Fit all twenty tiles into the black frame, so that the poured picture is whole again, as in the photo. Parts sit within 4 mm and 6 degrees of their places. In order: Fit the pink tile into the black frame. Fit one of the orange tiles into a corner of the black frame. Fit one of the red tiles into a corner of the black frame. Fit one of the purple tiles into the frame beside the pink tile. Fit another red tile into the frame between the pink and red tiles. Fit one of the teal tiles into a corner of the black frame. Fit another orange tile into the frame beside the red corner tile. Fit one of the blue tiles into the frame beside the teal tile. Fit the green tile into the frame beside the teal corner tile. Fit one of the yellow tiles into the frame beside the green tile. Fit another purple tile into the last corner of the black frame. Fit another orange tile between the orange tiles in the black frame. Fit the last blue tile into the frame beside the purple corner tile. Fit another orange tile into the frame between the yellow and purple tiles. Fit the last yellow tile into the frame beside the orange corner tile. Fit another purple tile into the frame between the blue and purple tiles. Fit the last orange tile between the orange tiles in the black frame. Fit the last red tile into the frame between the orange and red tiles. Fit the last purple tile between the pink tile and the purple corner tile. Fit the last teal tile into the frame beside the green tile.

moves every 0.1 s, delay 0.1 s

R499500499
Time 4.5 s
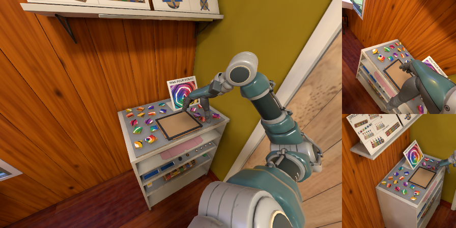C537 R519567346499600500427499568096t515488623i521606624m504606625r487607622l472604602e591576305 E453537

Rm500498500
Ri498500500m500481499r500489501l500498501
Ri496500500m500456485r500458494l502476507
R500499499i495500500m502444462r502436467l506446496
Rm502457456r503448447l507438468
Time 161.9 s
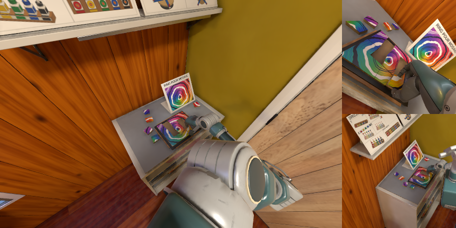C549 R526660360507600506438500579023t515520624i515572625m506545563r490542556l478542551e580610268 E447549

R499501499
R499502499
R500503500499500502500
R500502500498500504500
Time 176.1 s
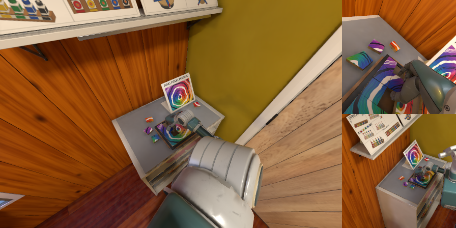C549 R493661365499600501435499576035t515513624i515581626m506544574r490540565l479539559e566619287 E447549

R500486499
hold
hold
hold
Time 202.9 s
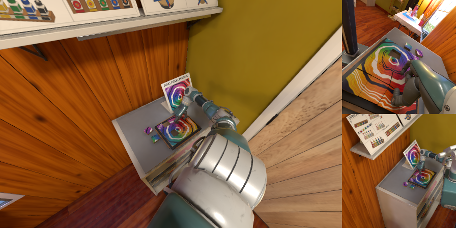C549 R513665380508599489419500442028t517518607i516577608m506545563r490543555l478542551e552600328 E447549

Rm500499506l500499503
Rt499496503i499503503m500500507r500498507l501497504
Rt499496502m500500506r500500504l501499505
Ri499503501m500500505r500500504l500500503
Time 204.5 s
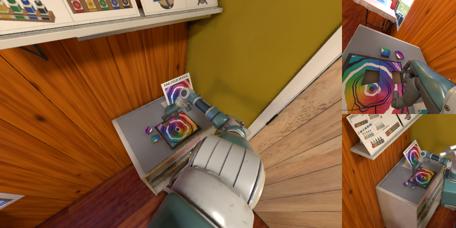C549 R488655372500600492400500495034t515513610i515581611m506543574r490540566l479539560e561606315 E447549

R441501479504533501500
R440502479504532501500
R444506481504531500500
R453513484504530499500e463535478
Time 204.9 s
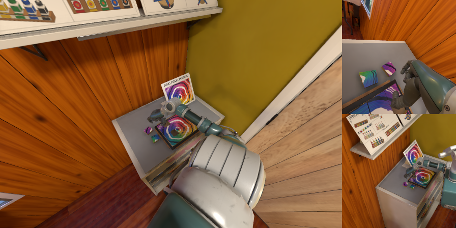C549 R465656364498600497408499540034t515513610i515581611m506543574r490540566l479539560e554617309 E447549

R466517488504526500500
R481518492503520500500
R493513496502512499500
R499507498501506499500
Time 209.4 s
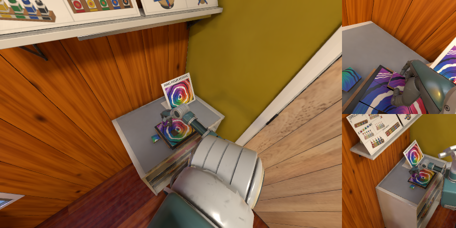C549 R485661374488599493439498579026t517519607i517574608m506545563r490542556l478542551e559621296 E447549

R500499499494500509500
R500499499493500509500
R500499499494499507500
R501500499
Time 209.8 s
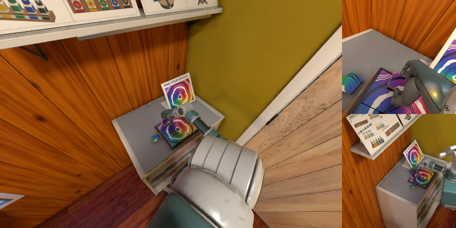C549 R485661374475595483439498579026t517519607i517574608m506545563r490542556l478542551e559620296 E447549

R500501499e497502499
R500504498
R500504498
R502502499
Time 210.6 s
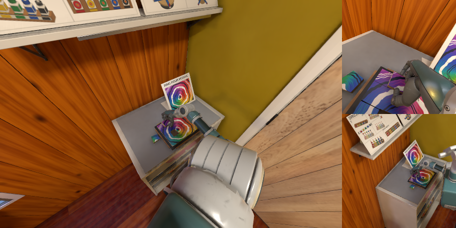C549 R486662374474595482439498579026t517519607i517574608m506545563r490542556l478542551e559621295 E447549

R500500498
R500501498
R500502498501500499500
R499502498503500497500
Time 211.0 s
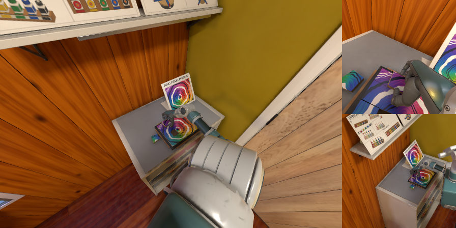C549 R486663374474595482439498579026t517519607i517574608m506545563r490542556l478542551e559621295 E447549

R499501498504500495500
R499501498504500495500
R499503498504501496500
R499505498
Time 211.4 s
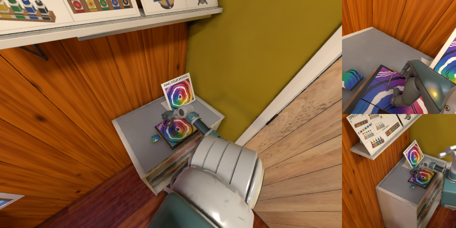C549 R486664374480597487438498579026t517519607i517574608m506545563r490542556l478542551e559621294 E447549

R500504498
R500502499
hold
hold
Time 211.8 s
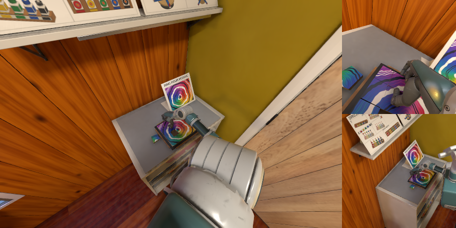C549 R486665374481597488439497579026t517519607i517574608m506545563r490542556l478542551e559622293 E447549

hold
Rt500503499i500497499
Rt499500500i500499500
Rt499499500i500501500
R500499499t498498501i500502500
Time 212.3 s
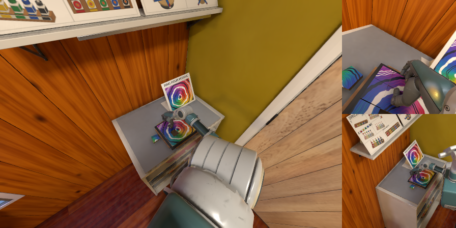C549 R486665374481597488439497579026t516519607i517574608m506545563r490542556l478542551e559622293 E447549

Rt500497501i500503500
Rt500495503i499506503m500499504r500498503l500499503
Rt500495503m500498507r500498506
Rt499494503m500498508r500500505
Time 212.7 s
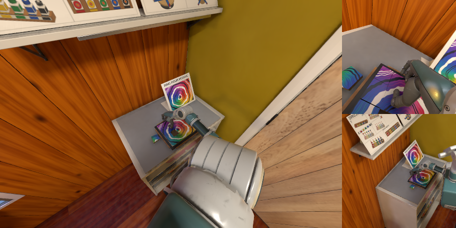C549 R486665374481597489439497579031t516516609i516580610m506544566r490540559l478541554e559622294 E447549

Rt499495503m500500506r500500503l501498503
Rt499495502m500501504r500500502l501498503
Rt499495502m500501503r500500502l500500503
R500501498r500500502l500501503
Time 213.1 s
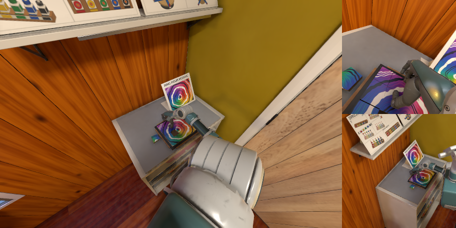C549 R486664374481597489439497579034t516514610i516581611m506544573r490540563l478539557e559622294 E447549

R500498498r500500502l501500502
R500493497t499496501r500500502l501500501
R499487496501500499500r500500502l501499501
R497480493502500498500t500502499
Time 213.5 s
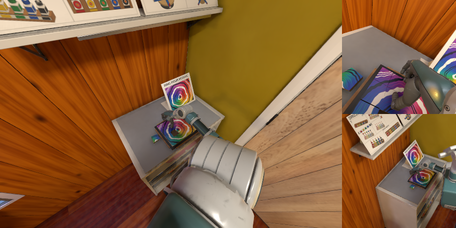C549 R486662373481598489439497579038t515509611i516581611m506544574r490541565l479539559e559621294 E447549

R490479483503501496500t500503499
R481483470504502494500
R473490458504503494500t500502499
R469497452505503493500
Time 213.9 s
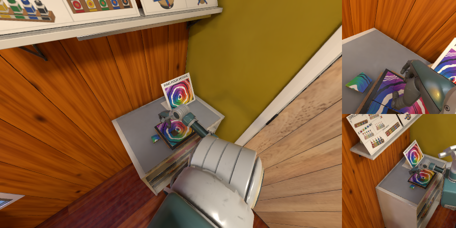C549 R479655363488599494441498581035t515512610i516581611m506544574r490540566l479539560e558623290 E447549

R470505454505502493500
R474512461504502494500
R482517473503502495500
R490518485503502496500
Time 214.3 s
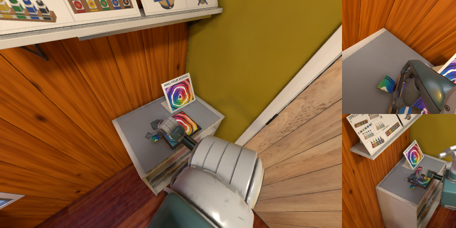C549 R469660348497600500443498582034t515513610i516581611m506544574r490540566l479539560e552629281 E447549

R496514493502501497500
R499507497
hold
hold
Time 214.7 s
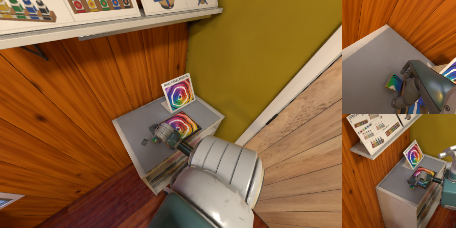C549 R469664346500600502444498583034t515513610i516581611m506544574r490540566l479539560e550630279 E447549

R500506499
R500512500
R500513499
R500509499
hold
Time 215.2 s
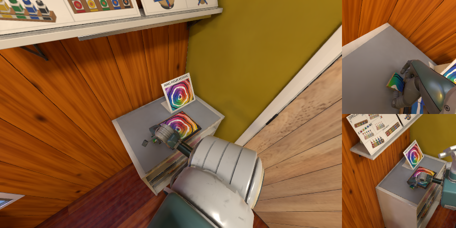C549 R468668346499600502444498583034t515513610i516581611m506544574r490540566l479539560e550631278 E447549

hold
R500500499
hold
Rt501502497i500497496
Rt501504497i500495497
Rt501504497
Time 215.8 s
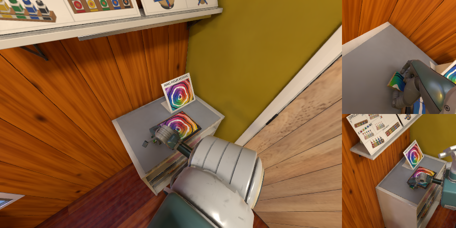C549 R469669346499600502444498583032t515514608i516579609m506544574r490540566l479539560e550631277 E447549

Rt501505499i501496500
Rt501505500i501495500
Rt501505500i501495500
Rt500500499i500499499
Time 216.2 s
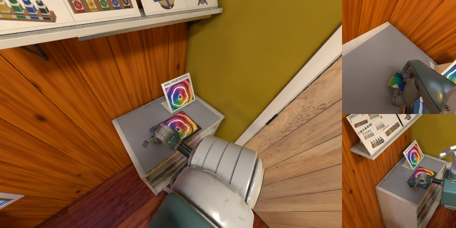C549 R469669346499600502444498583025t516519607i517574608m506544574r490540566l479539560e550631277 E447549

Rt500502499i500497499m500500499r500500499l500500499
R500499499t500503499i500497498m500500497r500500497l500500497
R500494498i500496499
R501488498501499500500t500504499m500500497r500500497
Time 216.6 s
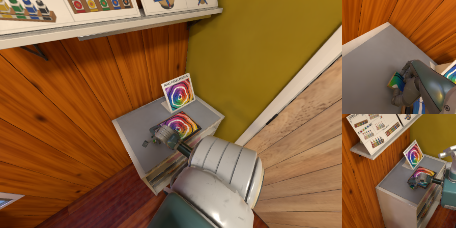C549 R469668346499600502444498583024t516520607i516573607m506544572r490540563l479539557e550630278 E447549

R501485498501494501500t500505499i501495499m500500497r500500497l501501497
R502485499500487501500m500500497
R505484501500479502500m500500497r500500497
R509482502500473502500m500500497r500501497l500501498
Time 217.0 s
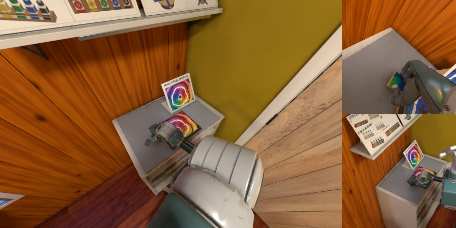C549 R469662346498600502434497575024t516520607i517573608m506544569r490540561l479540555e554628281 E447549

R516483503499470502500
R521485504499470502500m500500497r500501497l500500498e541454536
R524490505498470503500m500500497l500501498e535452532
R525494506498469503500e527455528
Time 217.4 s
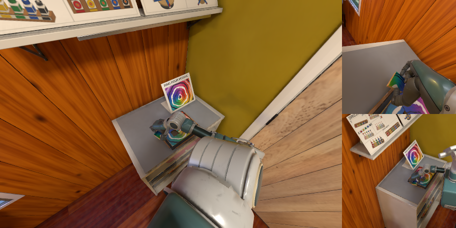C549 R477656348494600500407495537024t516520607i517573608m506544565r490541557l479540552e573608298 E447549

R526497508498469503500e517463524
R526499508498470502500m500501499r500501499e508476519
R526500507498470502500
R526501506497470502500
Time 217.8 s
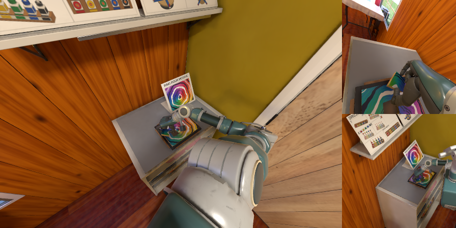C549 R488655351493600494400492495025t516520607i517573608m506545563r490542556l478541551e577597307 E447549

R525503507497470502500
R524505507497470501500
R520508506498471501500
R514510504498473500500
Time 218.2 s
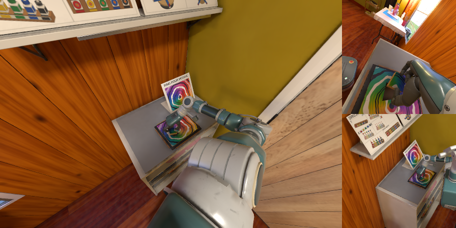C549 R498657354494599488411489455025t516520607i517573608m506545563r490542556l478541551e573595315 E447549

R508510502498478500500
R504507501499484500500
R501504499499492500500
R500501498500497499500
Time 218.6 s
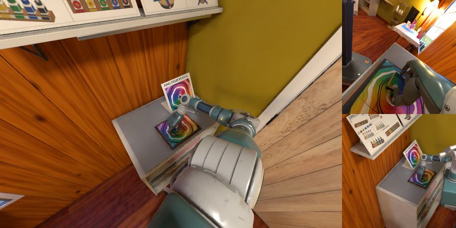C549 R500660355497599485424488436025t516520607i517573608m506545563r490542556l478541551e567595320 E447549

hold
hold
hold
R500500498501500501500
R499501497501499502500
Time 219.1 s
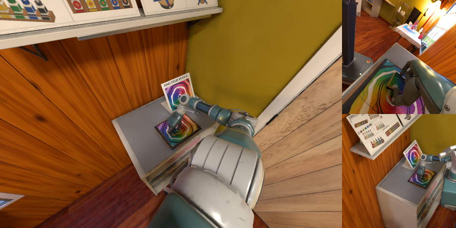C549 R500660355498599485425488435025t516520607i517573608m506545563r490542556l478541551e567595320 E447549

R499502497
R499503498
R500502500
R501501502
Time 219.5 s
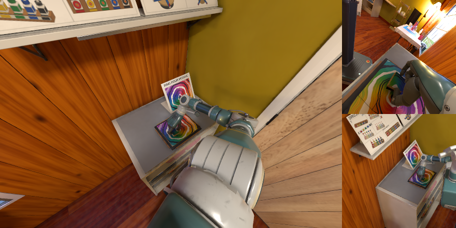C549 R499662355496599485426487434025t516520607i517573608m506545563r490542556l478541551e566596320 E447549

R501500503
R501499503
hold
R500500499
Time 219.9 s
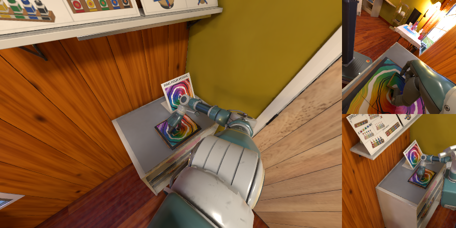C549 R500662356496599485425487435025t516520607i517573608m506545563r490542556l478541551e566596321 E447549

R500502499
R500503499501500500500
R500503498504500500500
R500503496508500500500
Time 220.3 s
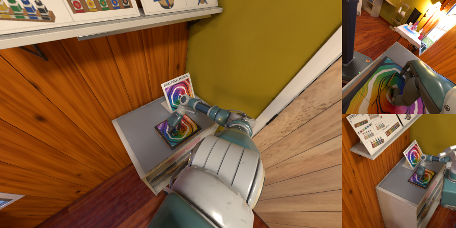C549 R500663356496599486425488434025t516520607i517573608m506545563r490542556l478541551e566597320 E447549

R500502496510500500500
R501501496510500500500
R500502497506500500500
R500504498
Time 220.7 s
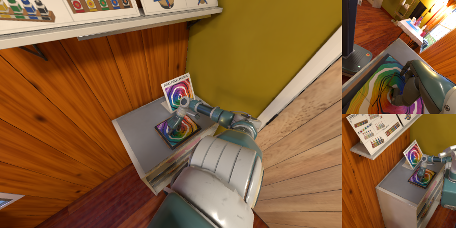C549 R500664356496600499426497433025t516520607i517573608m506545563r490542556l478541551e570595317 E447549

hold
hold
hold
Rt500503499i500496499r500501500
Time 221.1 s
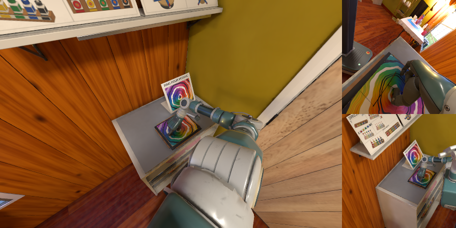C549 R500665356496600500425497433025t516520607i517573608m506545563r490542556l478541551e569596317 E447549

Rt500501500i500499500
Rt500499500i500501500r500499500
Rt500498500i500502500r500499500
Rt498497500i500503500
Rt499494503i499506503m500499504r500500503l500499501
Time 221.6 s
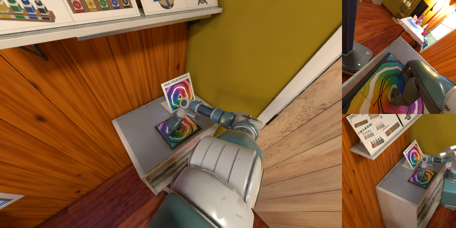C549 R500665356496600500426497433027t516518607i516575608m506545563r490542556l478542551e569596317 E447549

Rt499490510i499511511m500499506r500499504l500498505
Rt500488515i499512515r500497505
Rt499488514i499510513m500500506r500499506l500499503
Ri500510508m500500505l501500502
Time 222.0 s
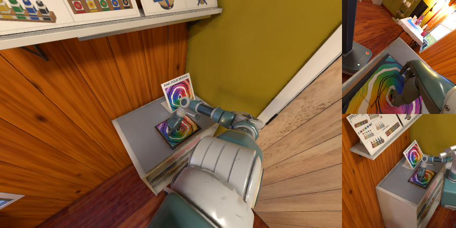C549 R499662357496600500426497433033t516516619i515584622m506544569r490539562l478539556e570595319 E447549

R502512500t497488504i500508503m500500505r500501503
Rt497487501i500504501r500500502l500500502
Rt498486500i500502500l500500502
R502513500t497484499i500501499
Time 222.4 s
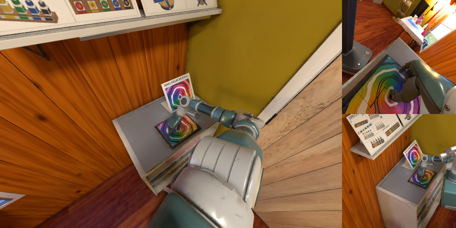C549 R499662358496600501426498433035t516517621i515591625m506544574r491540565l478539558e570595320 E447549

R502511500t497483499i500500499l500500502
R501506500t497481499i500499499
R501499500t497482499
R498488501t496487499i500498499
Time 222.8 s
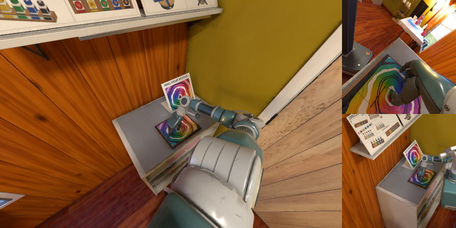C549 R500662357497600500426497433045t515508620i515592624m506544574r491540566l478539560e570594319 E447549

R492475503500500500500t497496499i500498499l501500500e500488509
R480463509t502505502i500498500e492485518
R471459516500500499500t503507503i500499500e482486525
R466462520t502506502e475491527
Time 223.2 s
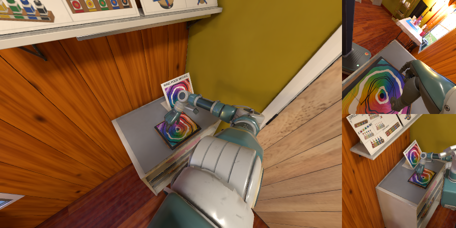C549 R493649360497600500426498433049t514503621i515589623m506544574r491540566l479539560e567589324 E447549

R467468520t501502501
R474476515
R482483510500500500500t500499501
R491491503
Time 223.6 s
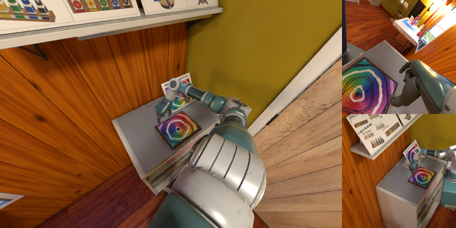C549 R482638367498600499425498433046t515505622i515589623m506544574r491540566l479539560e558588331 E447549

hold
R500499498500500500500
hold
R500500499
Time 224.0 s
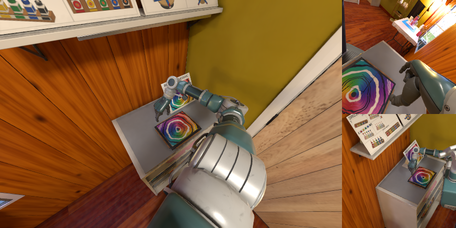C549 R481638368498600499425498433046t514505623i515589623m506544574r491540566l479539560e557588332 E447549

hold
hold
hold
hold
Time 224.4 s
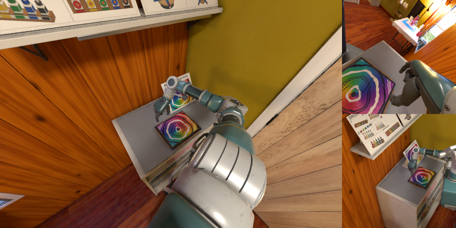C549 R481638368498600499425498433046t514505623i515589623m506544574r491540566l479539560e557588332 E447549

hold
hold
hold
hold
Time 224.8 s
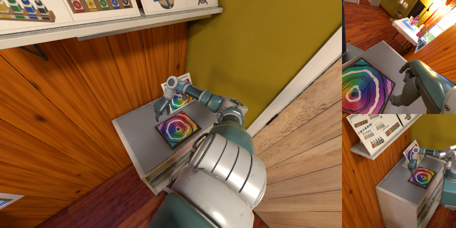C549 R481638368498600499425498433046t514505623i515589623m506544574r491540566l479539560e557588332 E447549

done
